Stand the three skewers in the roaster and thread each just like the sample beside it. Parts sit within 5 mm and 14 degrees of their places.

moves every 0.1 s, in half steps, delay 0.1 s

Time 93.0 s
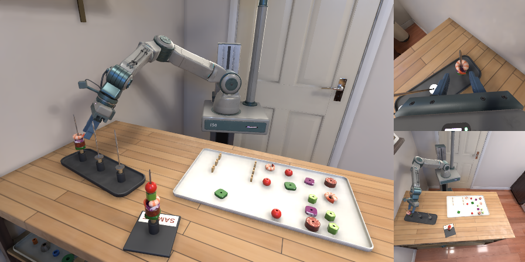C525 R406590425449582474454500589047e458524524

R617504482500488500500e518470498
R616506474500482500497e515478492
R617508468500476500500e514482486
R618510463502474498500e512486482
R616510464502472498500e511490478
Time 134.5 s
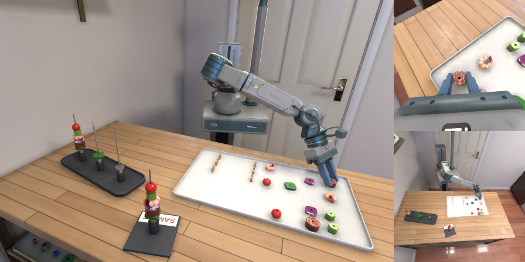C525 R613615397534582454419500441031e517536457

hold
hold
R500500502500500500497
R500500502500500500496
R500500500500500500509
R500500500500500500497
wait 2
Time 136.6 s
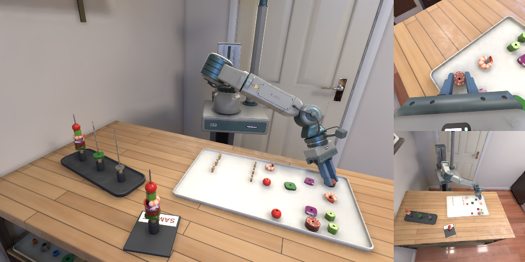C525 R613615397534582454419500441026e517536457

R494472499
R480446500e480470519
R462428505e463462529
R434422506500502500500e443456541
R412430507500506500500e431456549
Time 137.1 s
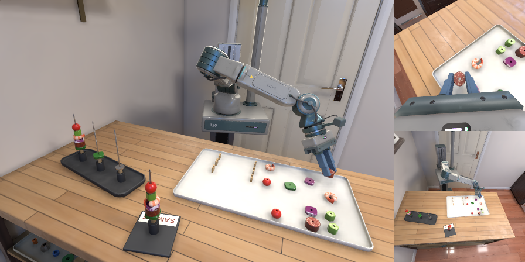C525 R608603398534582453419500441026e513531461

R394446507502514500500e428456555
R386460508502524500500e435456560
R382470508500532500500e441458562
R380476509500536500500e447460563
R378478509500536500500e453462562
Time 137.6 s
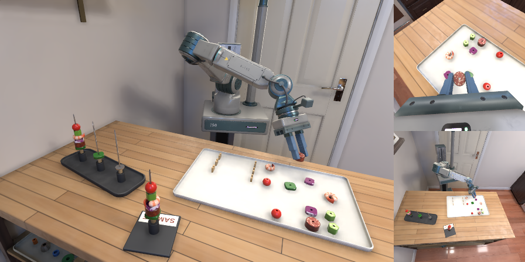C525 R580591399525582448410500457026e496520475

R378480509500536500500e457466564
R380480509500536502500e463468563
R378480509500538502500e467472560
R378480509500538500500e469474560
R376480509500536500500e473474560
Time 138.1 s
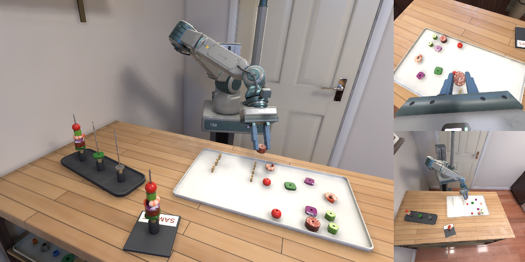C525 R549586401507582443401500488026e485511491

R378480511500536500500e479478557
R378478511500538500500e483480555
R378480511500538500500e484484550
R378478511500536502500e486484546
R378480511500536502500e487488542
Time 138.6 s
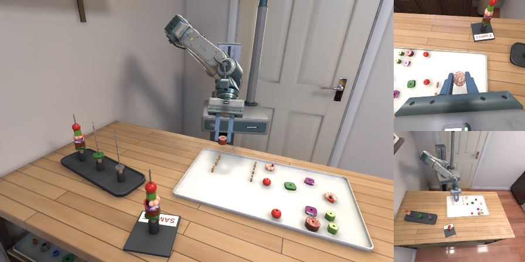C525 R518581404489582444402500520026e479506505

R378478511500538500500e490488537
R379480513500538500500e492492533
R379480513500536500500e493494529
R379480515500536500500e493498523
R379480515500536500500e492498517
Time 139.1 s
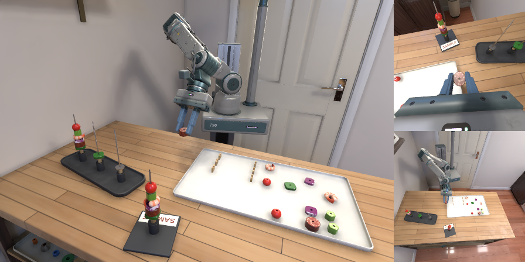C525 R487576406472582450414500550026e476503515

R379480515500538502500e493502511
R379480513500538502500e493506505
R381480515500536500500e492508501
R379478515500536500500e492510497
R381480515500536500500e491514491
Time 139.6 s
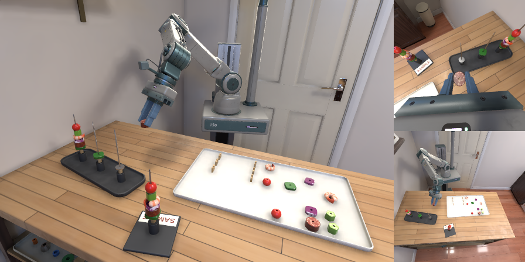C525 R456571409457582462434500575026e474504518

R383480514500534502500e490518487
R391480513500526502500e488520487
R403482512500518502500e487522490
R430488507500510500500e487518494
R456492505e492512497
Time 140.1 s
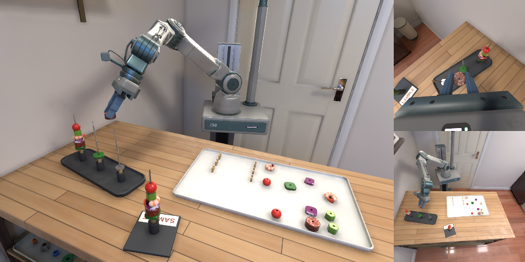C525 R429566412449582473453500588026e471509515

R480496502
hold
hold
hold
hold
R489500495
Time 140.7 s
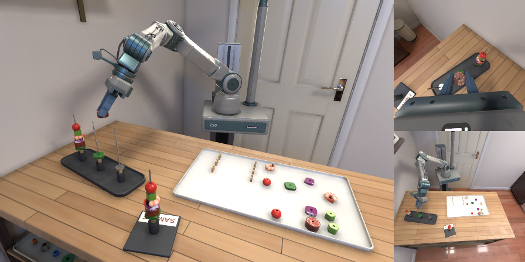C525 R425566413449582474454500589026e470511515

R476500489
R468502484
R468502482
R476504487
R487508494
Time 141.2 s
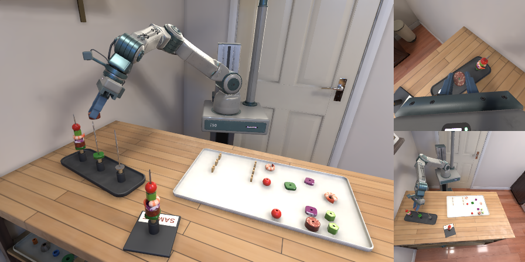C525 R419566409450582474454500589026e469514511

R496512499
R500514498
R500524500
R500534500
R500546500e488516501
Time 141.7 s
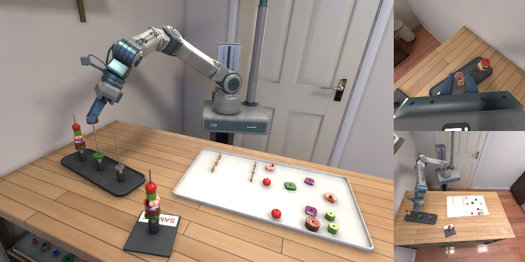C525 R418571409449582474454500589026e468517510

R500554500e486522500
R500562500e486524500
R500564502e488522497
R502564500e487522496
R500562500e489522495
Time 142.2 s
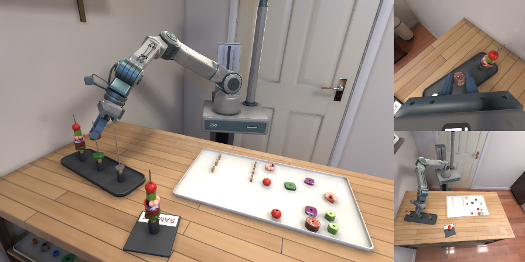C525 R418585409449582474454500589026e465521509

R500558500e491522495
R500550500e491520495
R500534500e494514497
R500522500e496510499
R502512500
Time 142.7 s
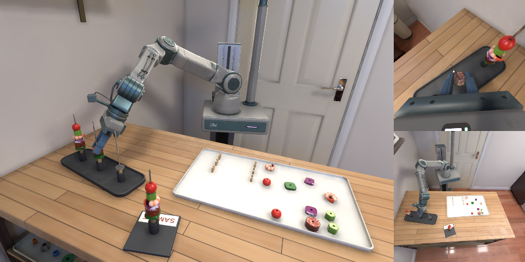C525 R417597409449582474454500589026e463526508

hold
hold
hold
R500498500500500500520
hold
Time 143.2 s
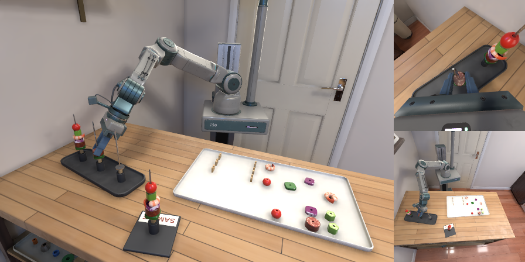C525 R418598409449582474454500589035e463527508

hold
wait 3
R511498505
R526496511
R552492516
R577494517e516462514
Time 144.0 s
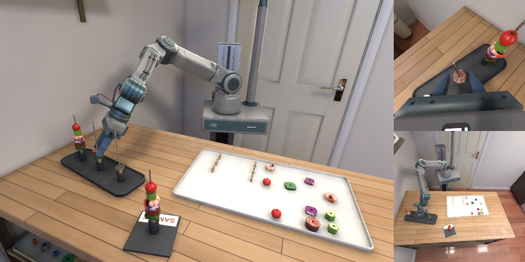C525 R420598410449582474454500589046e463525509

R598494512e519462508
R610498507500500500500e522464499
R615500500500496500500e525466491
R616502496500492500500e527472487
R616504492500490500500e528478480
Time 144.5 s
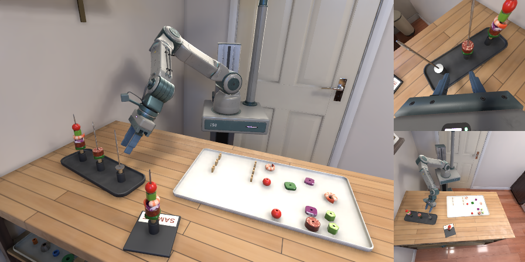C525 R447597413449582472452500588046e470514509

R616506490502490500500e527482475
R615506488502488500500e527486471
R615506488500488498500e526488469
R615506488500488498500e528492464
R617504488500488500500e531494460
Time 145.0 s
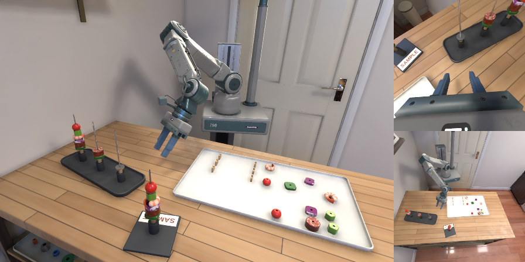C525 R473598411452582468445500583046e475511504

R617506486500488500500e535498455
R615506488500490500500e537498455
R615506488500490500500e539502453
R615506488502488500500e540504451
R617506488502488498500e542506448
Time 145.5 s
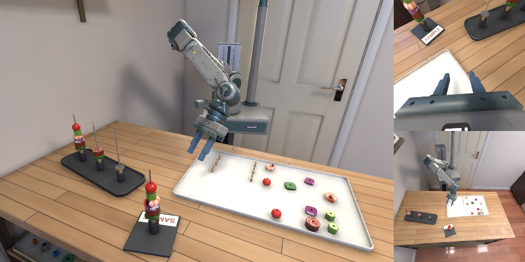C525 R503599408455582464437500578046e484510493

R615506488500488498500e546508448
R615506488500488500500e550510448
R615506486500488500500e554514449
R617506486500488500500e558516449
R615506488500488500500e560518450
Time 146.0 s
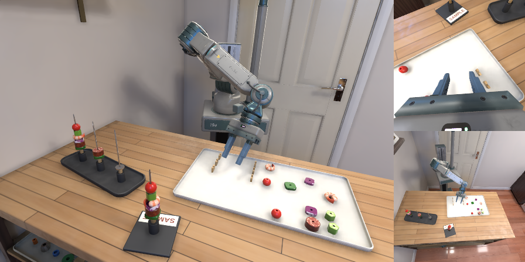C525 R535601405460582459428500570046e500513477

R616506490500488500500e565516452
R615506488500488500500e567520454
R615506488500488500500e569522455
R615506488500488498500e572524459
R616506490500490498500e576524462
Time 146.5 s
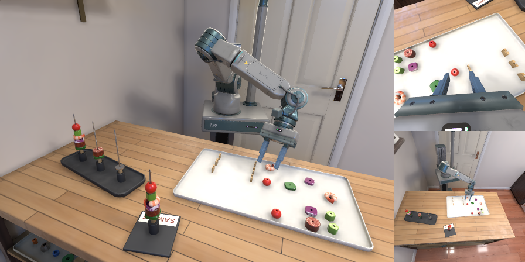C525 R562602402464582456422499563046e513517468

R615506488500490500500e578526466
R607504489500492500500e577526470
R594504491498494500500e570524477
R566502494498496500500e551518486
R542502497
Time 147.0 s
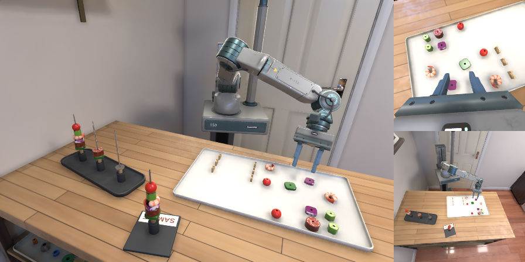C525 R589604400467582453418500557046e533524459

R518500498
R506500499
hold
hold
R500510500500498500497
R500524500500498500496
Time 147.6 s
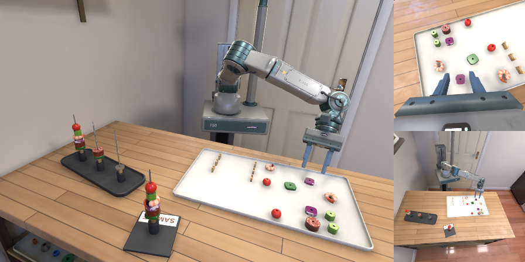C525 R595604399468582452417500556046e538525458

R500540500
R500546500500500500497
R500542500e501526488
R500532500500498500497
R498518500
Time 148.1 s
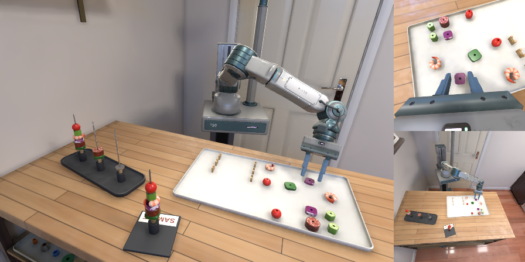C525 R595613399468582452417500555039e539530456

hold
hold
R500498500500502500497
hold
R500500500500500500497
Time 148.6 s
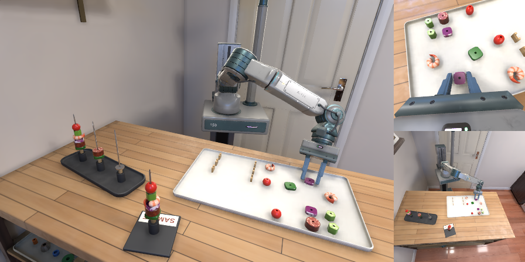C525 R595615399468582452416500555033e538531456

hold
hold
hold
R498488500
R494472501
R482446502
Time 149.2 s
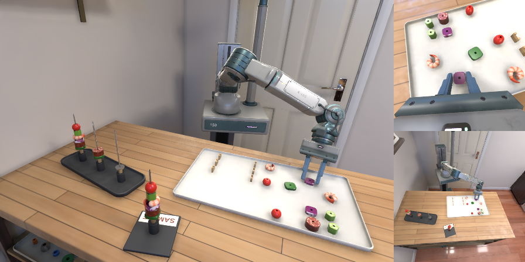C525 R595614399468582452416500555032e538529456

R464428502e461454525
R436422506e438448534
R412430507500502500500e424448540
R396444509502506500500e419450544
R390458509502508500500e421456548
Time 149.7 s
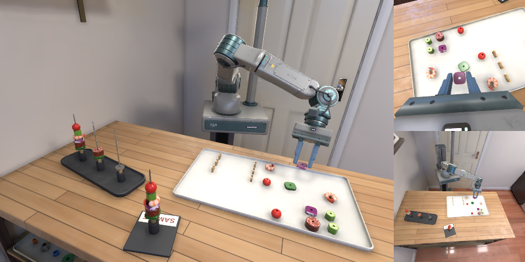C525 R583598400468582452417500555032e527519463

R386468510500510500500e423464550
R382474510500512500500e428468551
R382476510500512500500e430472553
R382478510500512500500e434476554
R382478510500512500500e438478556
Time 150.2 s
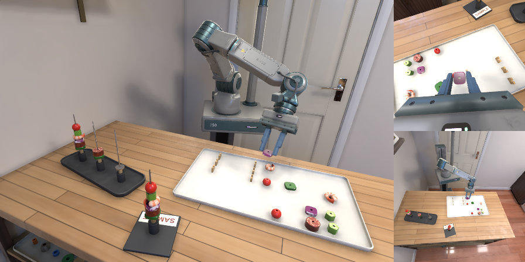C525 R554590402465582455422500562032e507510475

R383478512500512500500e443480557
R382478510500512502500e447482557
R385478512500512500500e451486556
R384478510500512500500e454488556
R383478512500512500500e458490555
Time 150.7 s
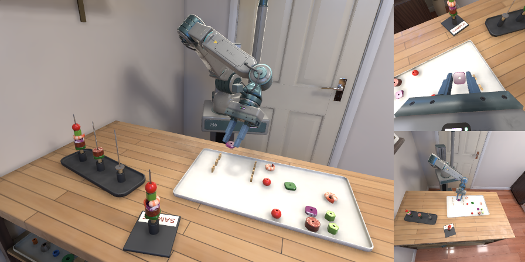C525 R524584405460582459429500570032e493505490

R382478510500512502500e462492553
R382478510500512502500e464496551
R382478510500512500500e466498549
R383478512500512500500e469500546
R385478512500512500500e471504540
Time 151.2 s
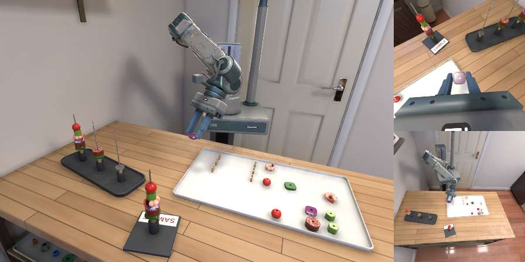C525 R495579407456582463436500577032e483504503

R384478510500512500500e472506536
R382478510500512500500e474508531
R383478512500512502500e475512527
R385478512500512502500e477514523
R385478512500512500500e478516519
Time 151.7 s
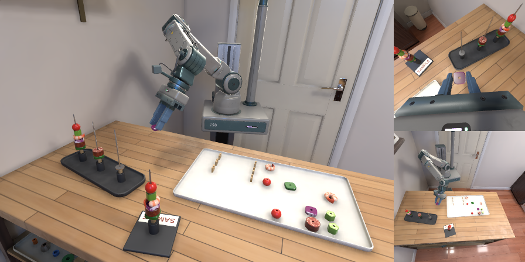C525 R465573410452582468445500583032e475505512

R383478512500512500500e480518515
R384478510498512500500e479520509
R392478509498510502500e480520504
R406482509e482522502
R432488506500502502500
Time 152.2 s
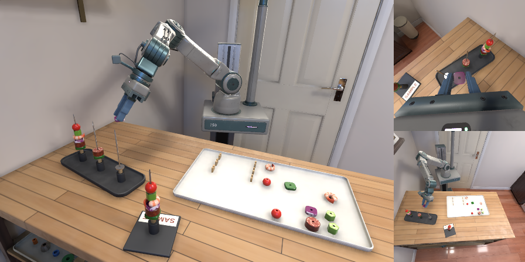C525 R436568412450582473453500588032e470510515

R456492503500502500500
R480494500
hold
hold
hold
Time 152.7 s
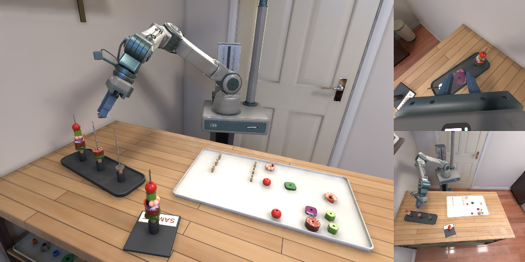C525 R425566413449582474455500589032e468513515

R489500495
R476502489
R468502484
R468504482
R476504489
R487508494
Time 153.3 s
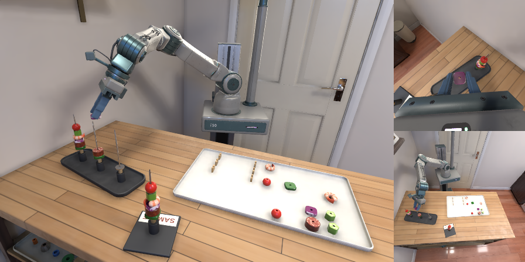C525 R420566410449582474455500589032e467516512

R496510499
R498516500
R500526500
R500536500e488516501
R500548500
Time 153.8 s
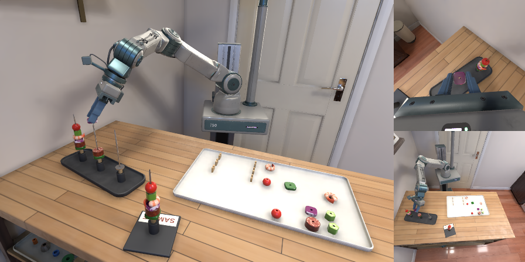C525 R418571409449582474455500589032e466519510

R500558500
R500566500
R502566500
R500562500e488526497
R500554500e488526497
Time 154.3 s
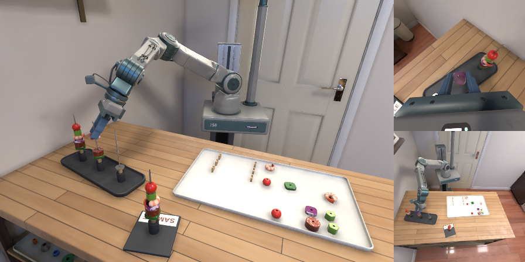C525 R418584409449582474455500589032e464523510

R500540502e490520499
R500528502
R500514500
hold
hold
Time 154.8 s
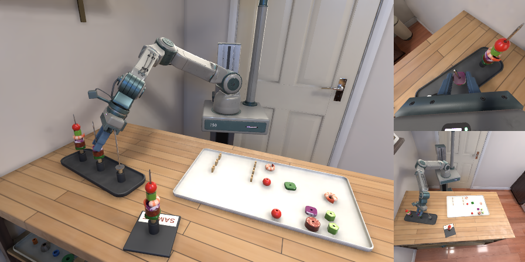C525 R418594409449582474455500589032e462527510

hold
R500500500500500500513
hold
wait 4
R513496506
R530494512
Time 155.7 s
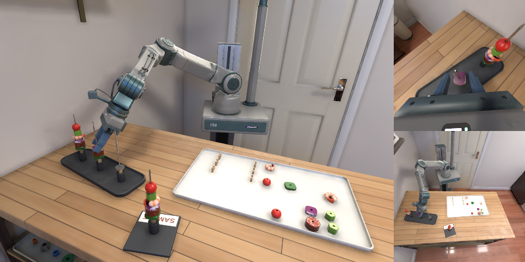C525 R418594409449582474455500589045e462527509

R557492517
R581494520e512464519
R603498520500498500500e516460516
R615502516500496500500e519462510
R620504509500490500500e522464501
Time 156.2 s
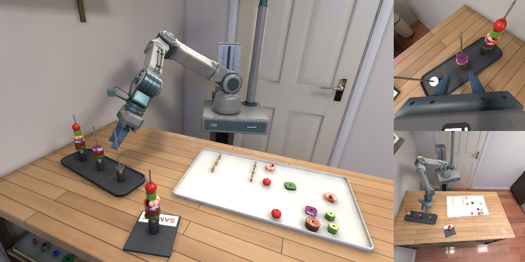C525 R434593413449582473454500589045e464520513

R622506505502484498500e522470497
R621508503502482498500e519476494
R621510501500482500500e519482488
R621512499500480500500e520484481
R623512499502480500500e523486475
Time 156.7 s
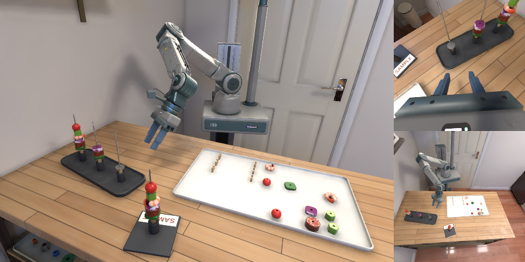C525 R464594415452582467444500583045e470512512

R623510499502480498500e525488471
R623512499500480498500e524492467
R621510499500482500500e526494463
R621512499500482500500e529498456
R621512499500480500500e531500454
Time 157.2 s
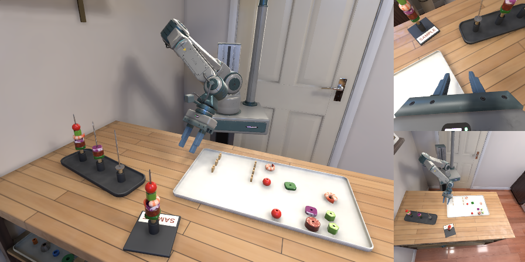C525 R495597416459582460430500572045e476509505

R621512501500480500500e534502449
R621510501502480500500e538504445
R623510499502480498500e543506442
R623510499500482498500e547508442
R623512501500482500500e551512439
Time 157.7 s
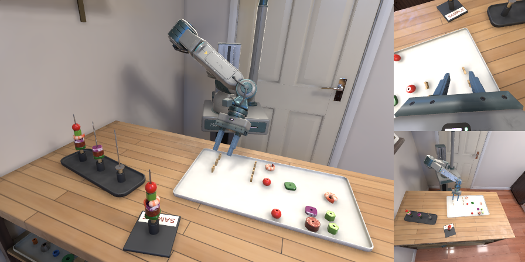C525 R526600416466582454419500558045e485510492

R623512501500480500500e555514441
R621510501500480500500e559514442
R613510500500484500500e560516446
R601508502500488500503e558516451
R573508501
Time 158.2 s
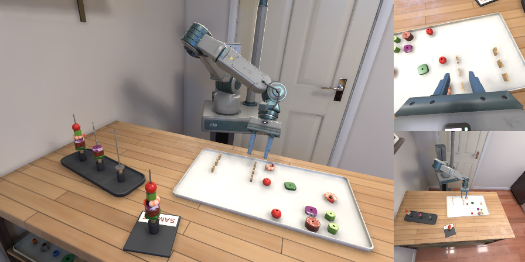C525 R557603417474582449411500545045e500513477

R544504501
R520502500
hold
hold
hold
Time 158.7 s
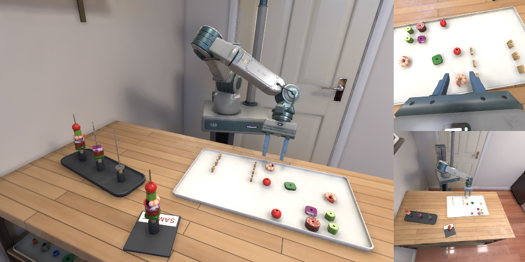C525 R568604417475582448409500543048e508515471

hold
hold
R500510502500500500497
R498524502500500500496
R498538502
R498546502500502500497e502532480
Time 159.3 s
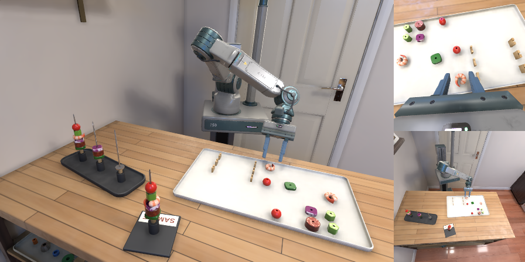C525 R567607417475582448409500542044e508516471

R498542500
R498534500500500500497
R500516500
hold
R500500500
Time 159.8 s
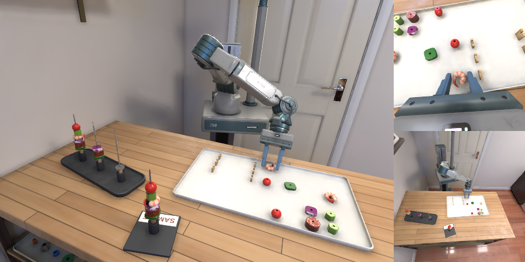C525 R567615417475582448410500543038e509522467

R500500500500500500497
hold
R500500500500500500497
hold
hold
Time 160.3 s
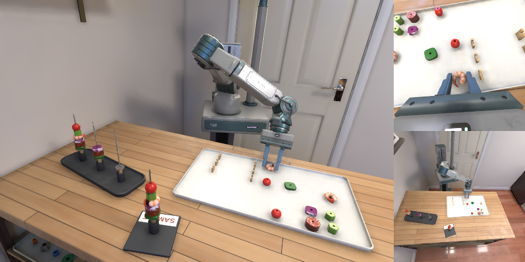C525 R567615417475582448410500543033e509522467

hold
R498488500
R494472501
R482448500e481466528
R466430500e467456544
R439424497500502500500e451450562
